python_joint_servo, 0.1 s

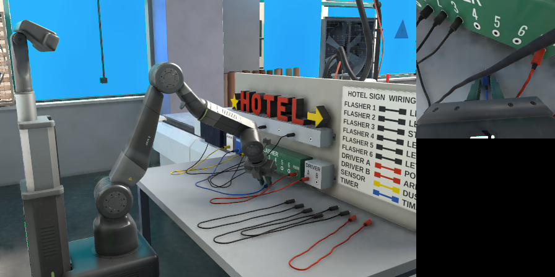R joints 8 34 83 34 40 -61, 639 -50 883, 49 30 -82, 53 -85 0, 21. Torso joints 337. Base. Camera -210 -1261 1383, 44 87 -21, 89 -45 -2
arm.servo_j([0.132, 0.586, 1.443, 0.592, 0.707, -1.064])
arm.gripper.move(0.021)
torso.move(0.337)
base.move(0.000, 0.000, 0.000)

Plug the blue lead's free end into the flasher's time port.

arm.servo_j([0.128, 0.599, 1.439, 0.600, 0.700, -1.075])
